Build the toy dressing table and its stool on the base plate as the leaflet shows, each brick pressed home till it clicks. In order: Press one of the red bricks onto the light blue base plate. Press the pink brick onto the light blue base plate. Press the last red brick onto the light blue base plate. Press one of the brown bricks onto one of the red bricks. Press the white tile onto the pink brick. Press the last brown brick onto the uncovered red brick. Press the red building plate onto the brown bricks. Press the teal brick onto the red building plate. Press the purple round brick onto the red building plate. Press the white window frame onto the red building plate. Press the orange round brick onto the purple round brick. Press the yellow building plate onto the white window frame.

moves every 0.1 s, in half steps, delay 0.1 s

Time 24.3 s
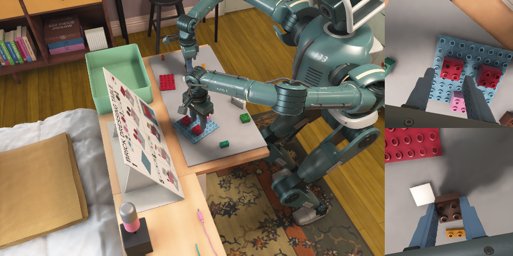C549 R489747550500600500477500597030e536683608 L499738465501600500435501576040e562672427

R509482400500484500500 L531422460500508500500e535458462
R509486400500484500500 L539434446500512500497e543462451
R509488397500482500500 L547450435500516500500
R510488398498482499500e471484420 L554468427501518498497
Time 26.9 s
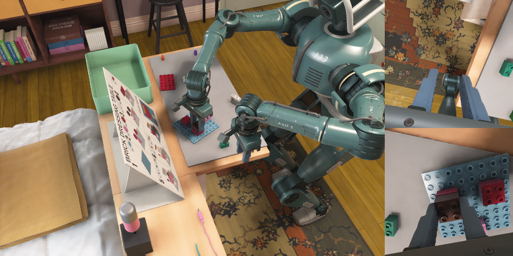C549 R497747469500600500435500576030e525685538 L533731420500600500467500594031e600671388

R499522502
hold
hold
R499512502
R499504502501500498510
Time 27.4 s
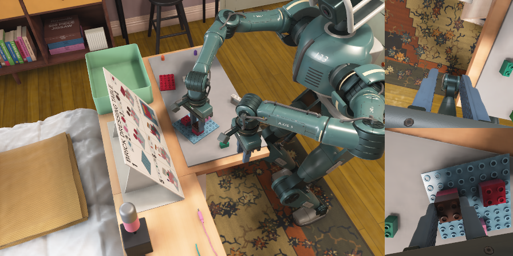C549 R497747469500600500435500576030e525685538 L533731420500600500467500594031e600671388

R499502502
hold
R500498500
R501496498
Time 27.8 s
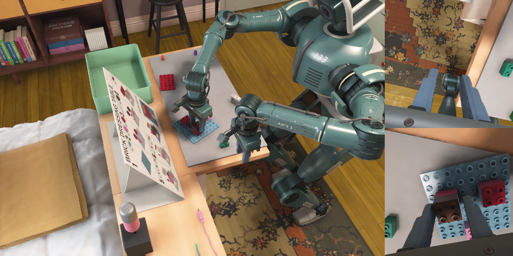C549 R497747469500600500435500576040e525685538 L533731420500600500467500594031e600671388

R500486500
R499472502
R499450506
R498434515
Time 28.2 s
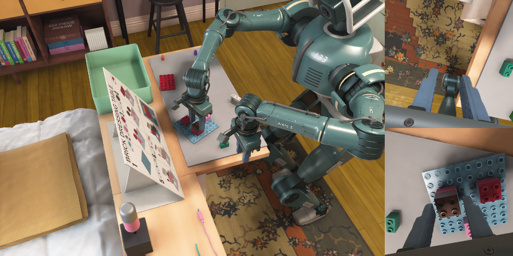C549 R497741469500600500435500576040e526682538 L532731420500600500467500594031e600671388

R496424537500504500500
R491426557500508500503
R489444578500512500500e495460575
R489468594500516500500
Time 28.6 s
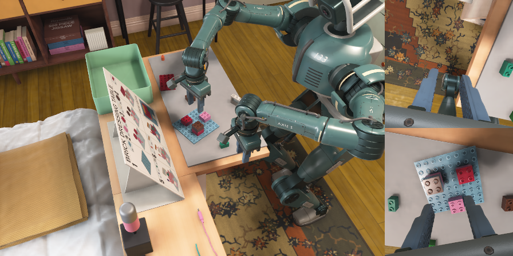C549 R495726481500600500439500580043e525673550 L533731420500600500467500594031e600671388

R487490602500518500500
R486508604501518498500
R485520601501518498500
R486528600502520501503e507506586
